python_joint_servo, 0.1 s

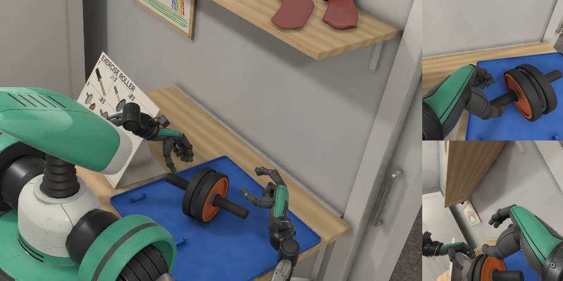R joints 14 43 -8 106 136 -35 -19, 508 -147 1136, 8 99 -9, 86 -3 51, 48, tips 15 16 124, 24 78 125, 7 78 125, -10 41 66, -21 39 60. L joints 45 48 -37 116 51 -70 61, 523 118 1036, 4 -47 -88, -100 -6 -1, 56, tips 15 -11 124, 21 -82 125, 3 -82 125, -12 -82 122, -28 -85 109. Torso joints 304. Base. Camera -454 -726 2026, 65 50 -57, 66 -75 10
right.servo_j([0.251, 0.745, -0.147, 1.847, 2.382, -0.603, -0.339])
right.gripper.move(0.048)
right.move_thumb(0.015, 0.016, 0.124)
right.move_index(0.024, 0.078, 0.125)
right.move_middle(0.007, 0.078, 0.125)
right.move_ring(-0.010, 0.041, 0.066)
right.move_little(-0.021, 0.039, 0.060)
left.servo_j([0.787, 0.835, -0.648, 2.017, 0.886, -1.216, 1.061])
left.gripper.move(0.056)
left.move_thumb(0.015, -0.011, 0.124)
left.move_index(0.021, -0.082, 0.125)
left.move_middle(0.003, -0.082, 0.125)
left.move_ring(-0.012, -0.082, 0.122)
left.move_little(-0.028, -0.085, 0.109)
torso.move(0.304)
base.move(0.000, 0.000, 0.000)

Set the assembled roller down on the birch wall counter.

right.gripper.move(0.047)
right.move_thumb(0.015, 0.015, 0.124)
right.move_middle(0.007, 0.079, 0.125)
right.move_little(-0.021, 0.039, 0.059)
left.servo_j([0.839, 0.844, -0.614, 2.023, 0.949, -1.277, 1.049])
left.move_thumb(0.015, -0.012, 0.124)
left.move_little(-0.028, -0.084, 0.109)
